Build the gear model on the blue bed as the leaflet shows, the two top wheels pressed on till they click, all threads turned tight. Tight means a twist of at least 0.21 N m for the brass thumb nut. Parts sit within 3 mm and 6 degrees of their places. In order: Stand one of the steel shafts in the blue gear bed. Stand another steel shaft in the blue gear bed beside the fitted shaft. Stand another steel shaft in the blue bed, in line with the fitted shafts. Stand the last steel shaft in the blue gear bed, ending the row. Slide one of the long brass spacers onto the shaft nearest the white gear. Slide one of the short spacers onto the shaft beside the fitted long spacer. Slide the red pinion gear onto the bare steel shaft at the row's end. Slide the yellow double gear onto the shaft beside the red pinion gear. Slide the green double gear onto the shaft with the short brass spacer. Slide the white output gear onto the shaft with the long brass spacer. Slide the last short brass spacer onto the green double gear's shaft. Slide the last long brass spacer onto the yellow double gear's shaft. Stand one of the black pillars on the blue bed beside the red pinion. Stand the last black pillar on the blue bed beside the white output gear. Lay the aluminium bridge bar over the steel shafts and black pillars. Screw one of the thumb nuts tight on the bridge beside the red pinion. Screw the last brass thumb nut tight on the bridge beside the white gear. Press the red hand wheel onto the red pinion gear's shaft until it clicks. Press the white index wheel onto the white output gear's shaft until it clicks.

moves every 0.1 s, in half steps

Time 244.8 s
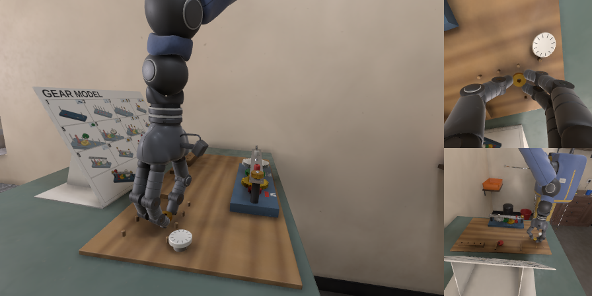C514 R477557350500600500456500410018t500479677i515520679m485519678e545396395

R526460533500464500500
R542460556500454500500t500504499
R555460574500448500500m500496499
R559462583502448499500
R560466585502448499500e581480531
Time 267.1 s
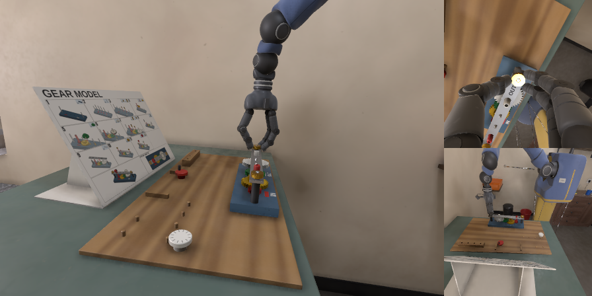C514 R533539434500600500597500525021t500477677i515520679m485520679e609373407

R502498499501480502500i500494500m500494500
R502496499i500499499m500494499
Rm500494500
Rt500501500i500497499m500499499
Rt500504499i500494498m500497498
Rt500507498i500492498m500495497
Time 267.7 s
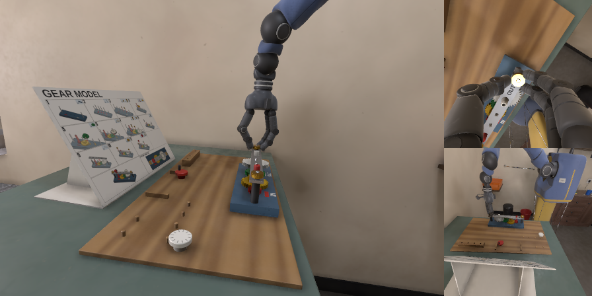C514 R533539434499600500596501530019t500476676i515518678m485517678e608372406

R500496497500502500500
R500496497500514500500
R500496497500532500500
R500496497500560500500
R502496499500586500500
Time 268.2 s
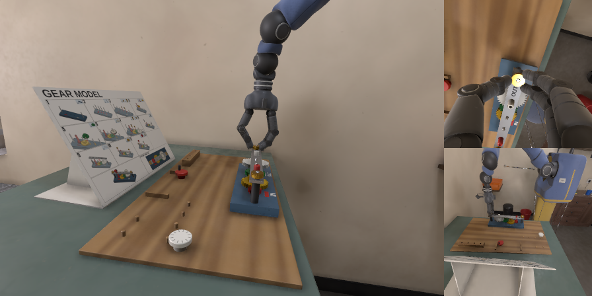C514 R533539434500600500600500497017t500477676i515517678m485515677e611374408

R502496499498600501500m500496499
R500496497498604501500
R500496497500604500500e523540528
R502496499499602498500
R503496498499602498500
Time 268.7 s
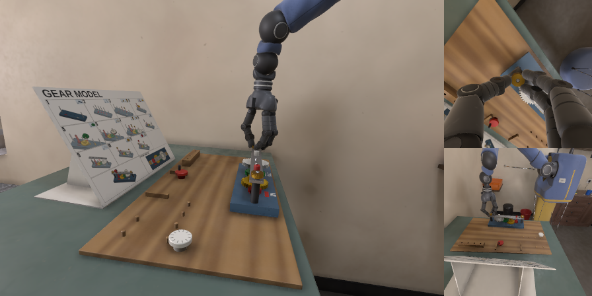C514 R533539434500600499556500417017t500476676i515517678m485515678e620383415

R502496496500602500500
R503496498500602500500e519540523
R503496498500602500500
R503496498500604500500
R503496498499602498500
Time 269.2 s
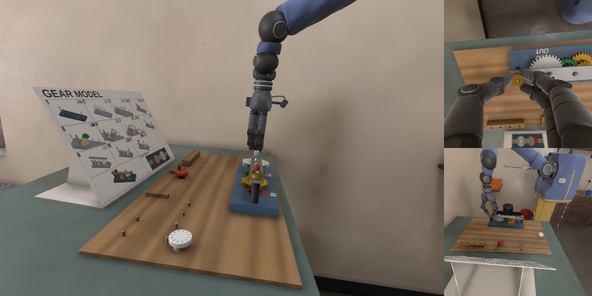C514 R533539434499600500465500406017t500476676i515516678m485515678e627393421

R503496498497600500500e511536519
R503496498500598500500
R504496495500598500500
R504496495500598500500
R505496497497598500500
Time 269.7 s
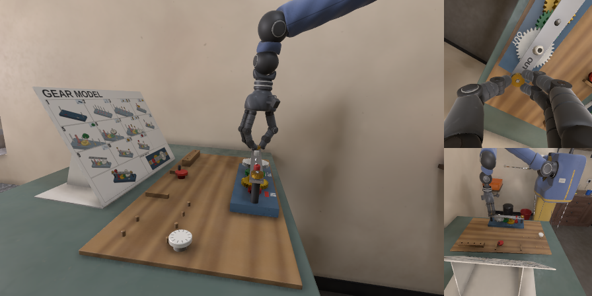C514 R533539434499600500404499471017t500476676i515516678m485516678e631402425

R502496496497598500500
R502496496500598500500e505532514
R502496496500598500500
R502496496500598500500
R502496496498598501500
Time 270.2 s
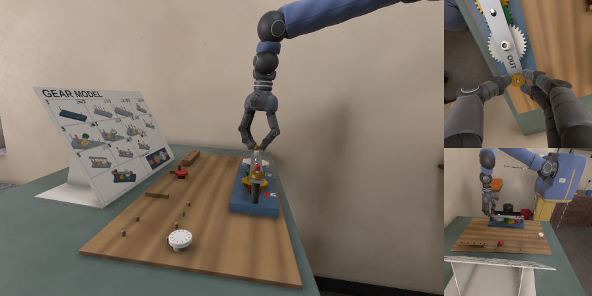C514 R533539434499600500418499557017t500476676i515516678m485516678e634410428

R502496496498586501500
R502496496500564500500
R502496496500532500500t500503499i500497499m500498499
R501496494500494500500t500501500i500499500m500499500
R501494494500458500500t500498500i500501500m500501500
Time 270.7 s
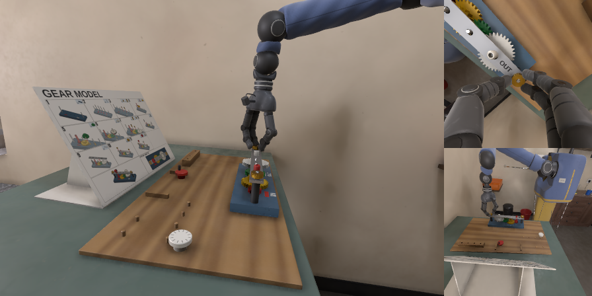C514 R533539434499600500440500580019t500476676i515517679m485517678e636413429

R500496497500428500500t500497500i500502500m500502500e488482494
R500496497500408500500t500496500i500503500m500503500
R502496496502400499500i500502500
R502496496500400500500t500501500
R502498499500402500500t500504500
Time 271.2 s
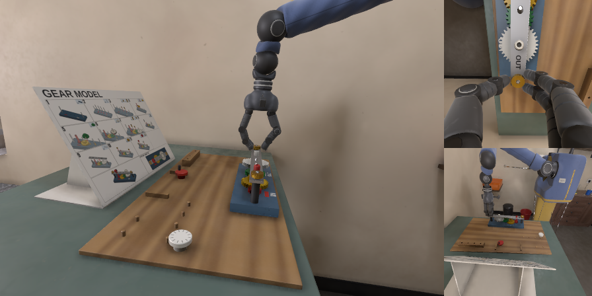C514 R533539434500600500400500507024t500473676i515520679m485520679e633407427

R502496499501402502500m500500499e485472489
R503496498501402502500t500502500i500504499m500504499
R502496499501402502500
R502498499500402500500
R502496499502402499500i500502500
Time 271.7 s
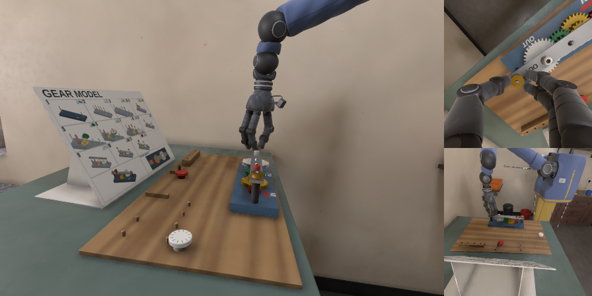C514 R533539434500600500433500426026t500475676i515523678m485524678e629399424

R502496499503402500500e478470486
R500496497501400502500
R500496497500398500500
R502496496500398500500
R502496499501398502500t500502499e472470481
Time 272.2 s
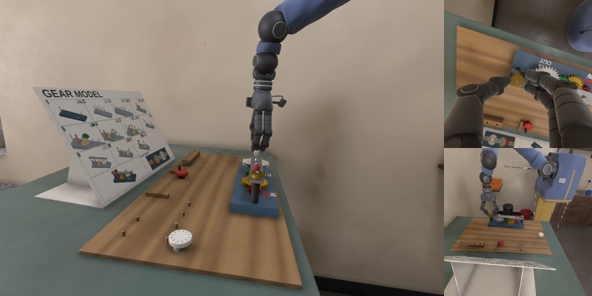C514 R533539434500600500520500402027t500474676i515524678m485524678e624390419

R500496497501398502500
R502496496500398500500t500503499
R502496496500398500500t500502500
R502496499501398502500
R503496498501396502500t500502500e465472478
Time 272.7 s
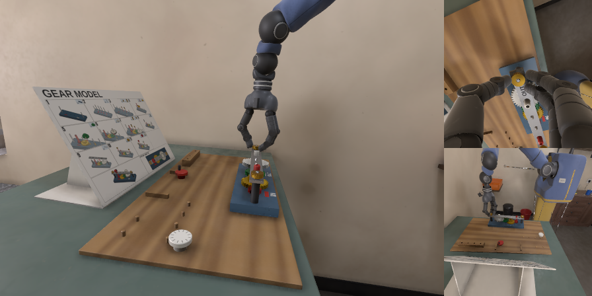C514 R533539434500600500591500460025t500476676i515524678m485524678e617380413

R503496498501396502500
R502496496500400500500t500500501i500497500m500498500
R503496498500422500500t500499500i500496500m500496500
R502496499501450502500t500499500i500496500
R502498499501474502500i500496500m500496500
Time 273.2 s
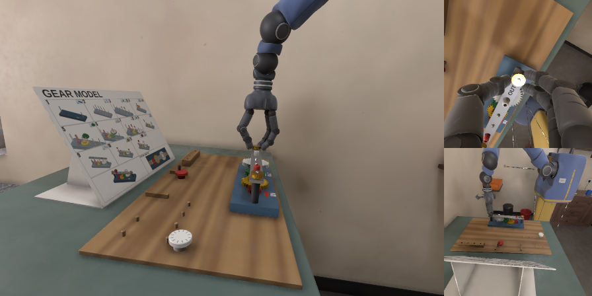C514 R533539434499600500596501528023t500475676i515520678m485521678e610373407

Ri500496500m500496500
Ri500495500
R500496497i500501500m500496500
Ri500501500m500496500
Rm500499500
R500496497500508500500t500503499i500496499
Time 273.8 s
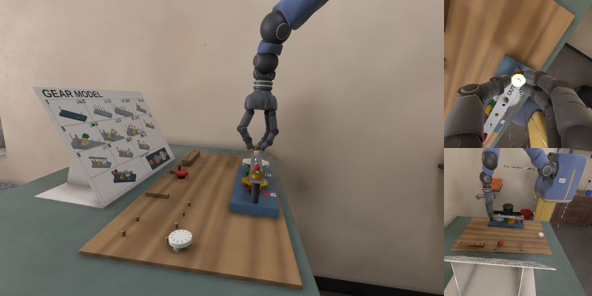C514 R533539434499600500596501529021t500475676i515520678m485517678e609373407

R502496499500522500500t500505498i500493498m500497498
R502496499500544500500t500506498m500496498
R502496496500574500500e519528523
R502496496498596501500t500505499
R500496497498602501500
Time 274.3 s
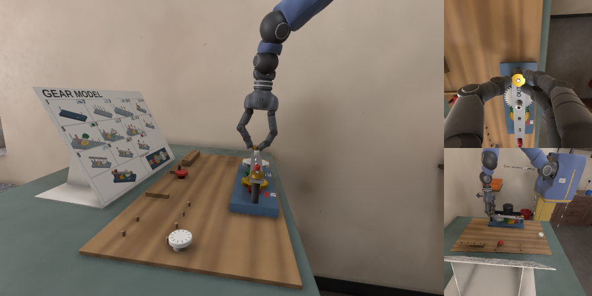C514 R533539434499600500595501469018t500477676i515518678m485516677e615377411

R503496498500602500500e523540528
R502496496499602498500
R502496496499602498500
R502496496500602500500
R502496496500604500500e519540526
